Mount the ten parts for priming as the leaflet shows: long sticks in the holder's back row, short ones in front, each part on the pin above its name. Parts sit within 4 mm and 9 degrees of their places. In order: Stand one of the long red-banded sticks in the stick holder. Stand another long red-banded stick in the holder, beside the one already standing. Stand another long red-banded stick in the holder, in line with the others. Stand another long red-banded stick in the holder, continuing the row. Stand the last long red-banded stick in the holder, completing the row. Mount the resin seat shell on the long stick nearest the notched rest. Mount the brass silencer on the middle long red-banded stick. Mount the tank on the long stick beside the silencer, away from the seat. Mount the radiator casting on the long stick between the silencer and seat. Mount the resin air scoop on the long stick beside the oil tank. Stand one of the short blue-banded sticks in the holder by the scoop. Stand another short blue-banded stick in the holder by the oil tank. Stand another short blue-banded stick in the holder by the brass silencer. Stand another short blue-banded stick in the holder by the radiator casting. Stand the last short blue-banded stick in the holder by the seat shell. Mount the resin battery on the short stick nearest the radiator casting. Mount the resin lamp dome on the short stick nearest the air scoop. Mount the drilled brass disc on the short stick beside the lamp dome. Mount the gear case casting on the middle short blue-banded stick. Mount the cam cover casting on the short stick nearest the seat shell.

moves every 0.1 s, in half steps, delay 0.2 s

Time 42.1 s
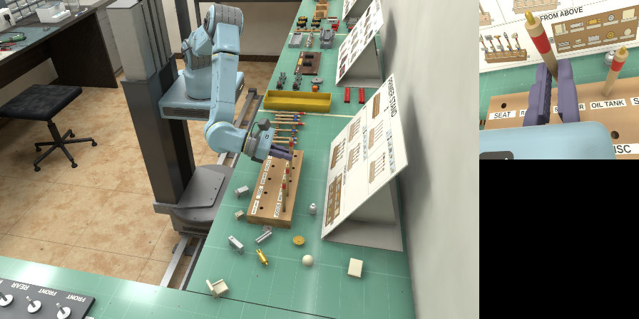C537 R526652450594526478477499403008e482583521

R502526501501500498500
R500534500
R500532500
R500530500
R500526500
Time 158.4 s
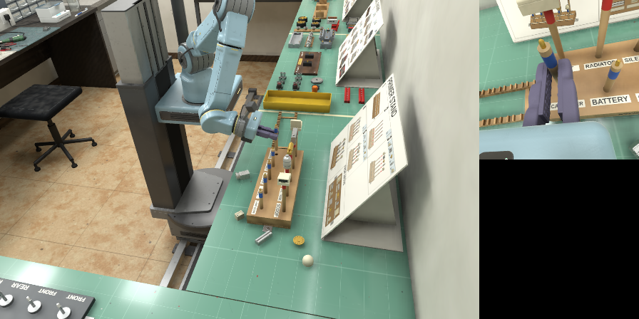C537 R518658483594525478477499403008e491573526

R502526501
R503534500
R500532500
R500530500
R500528500
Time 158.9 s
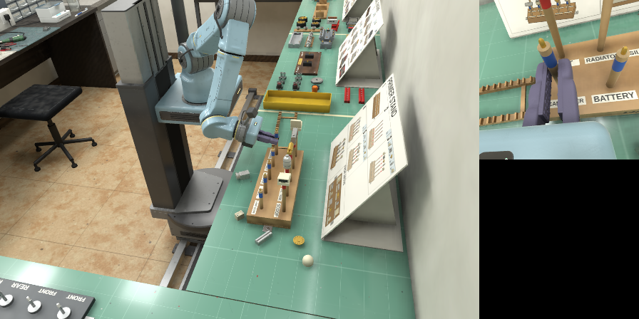C537 R518663483594525478477500403008e491577523

R500518500
R500512500
hold
hold
R500500500
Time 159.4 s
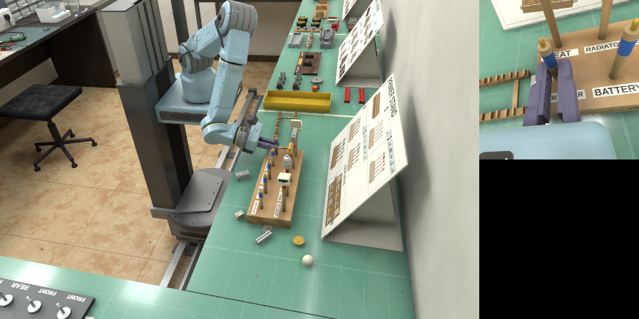C537 R518668483594524478477500403008e492582520

hold
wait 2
R500500500500500500515
hold
R500502500
hold
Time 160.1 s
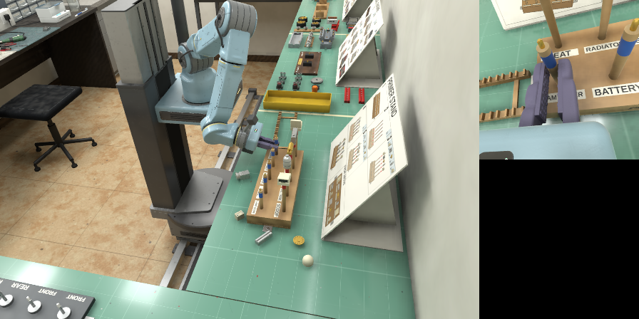C537 R518668483594524478477500403016e492582520

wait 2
R500498500
R496498499
R491498499
R483496503502500501500
R475492507500498503500
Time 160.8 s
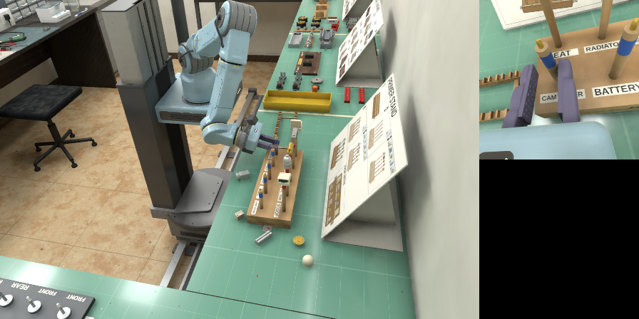C537 R518668483594525478477500403024e491582520

R470494510500490510500
R468496516503480520500
R470496520504470525500
R472496522502466531500
R472496522500464534500
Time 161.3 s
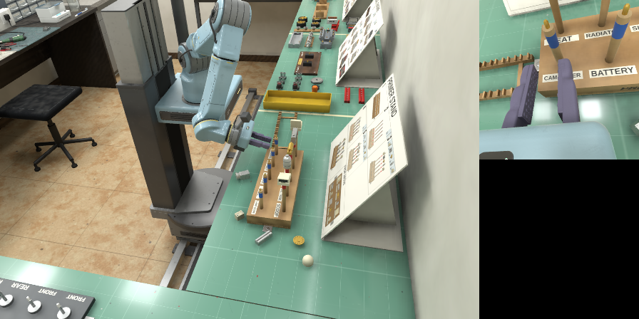C537 R512667484594530483483500402024e488578520

R472494524499460536500
R476492527495458538500
R482490529491456540500
R497486528488454541500
R515486521485452541500
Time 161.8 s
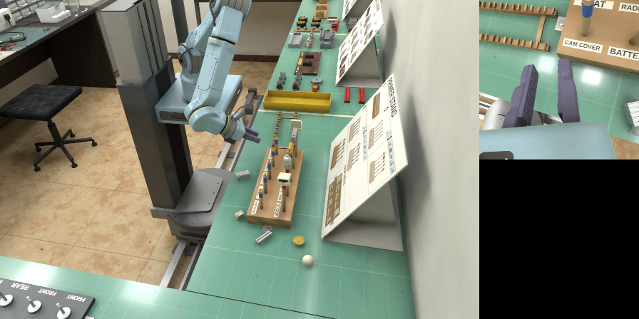C537 R503665492578561516521499402024e489570527

R525490510485460534500
R522500501487474521500e539504531
R512504497493486510500
R506502499
hold
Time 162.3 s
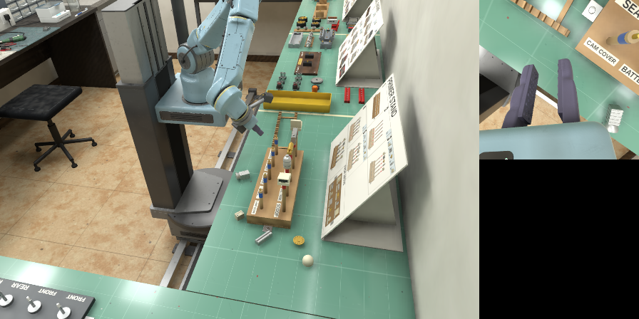C537 R506663496546584530555499416024e499566540

hold
hold
B500496500
B500486500
B500475500
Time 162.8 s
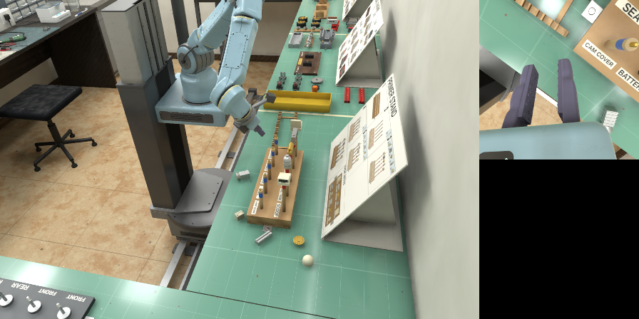C537 R506663496544585530557499418024e500567540

B500464500
B500455501
B499447501
B499443500
B500439500
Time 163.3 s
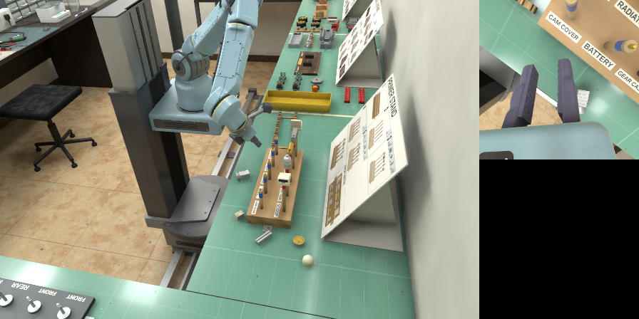C537 R503663478544585530557499418024e497567525

B500437501
B499439501
R502500501499500502500 B499443501
R500500500 B500447500
B499454500
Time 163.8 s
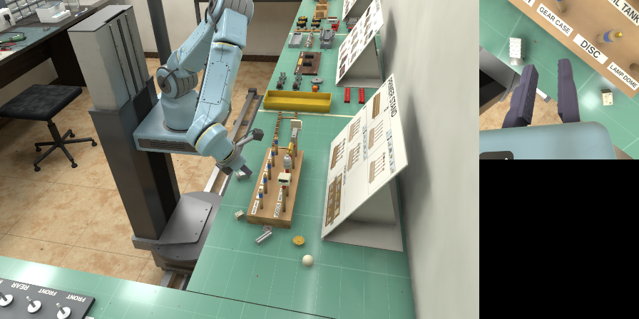C537 R495663445544585530557499418024e489567493

B499462500
B500472500
B500483500
hold
hold
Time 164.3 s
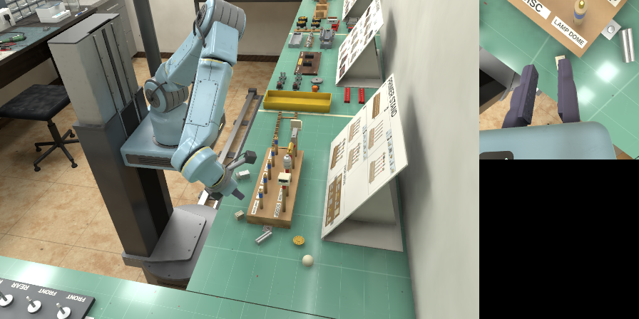C537 R490663424544585530557500418024e484567470

B500500500
hold
R498506499
R499526502
R498544499
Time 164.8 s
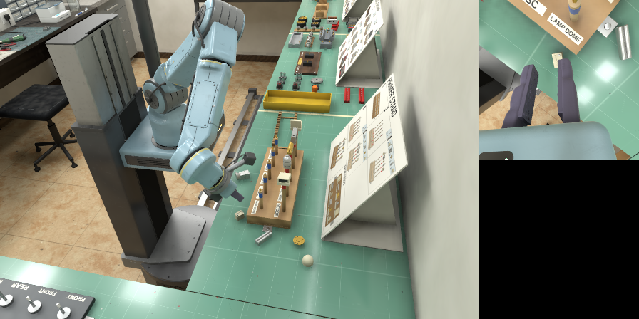C537 R490663423544585530557499418024e484567468

R498544499
R499534502
R500518500
hold
hold
